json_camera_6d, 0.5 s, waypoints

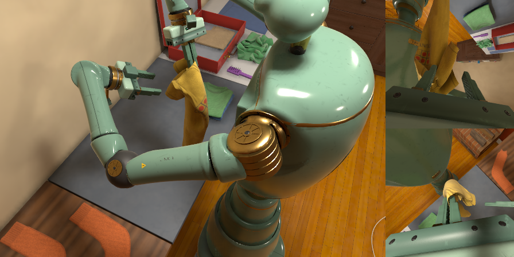R 0 -192 879, 23 84 49, -82 44 -37, 3. L -124 -142 939, 79 2 62, -34 -82 47, 58. Base. Camera 1862, 1 -63 -78
{"right": {"position": [0.000, -0.192, 0.879], "rotation": [0.522, 0.317, -0.792, -0.821, 0.437, -0.367], "gripper": 0.003}, "left": {"position": [-0.124, -0.142, 0.939], "rotation": [-0.515, 0.576, 0.634, -0.341, -0.817, 0.466], "gripper": 0.058}, "base": [0.000, 0.000, 0.000]}

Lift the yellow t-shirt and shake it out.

{"right": {"position": [0.000, -0.193, 0.879], "rotation": [0.523, 0.316, -0.792, -0.821, 0.437, -0.368], "gripper": 0.004}, "left": {"position": [-0.108, -0.177, 0.939], "rotation": [-0.644, 0.422, 0.638, -0.157, -0.889, 0.429], "gripper": 0.053}, "base": [0.000, 0.000, 0.000]}
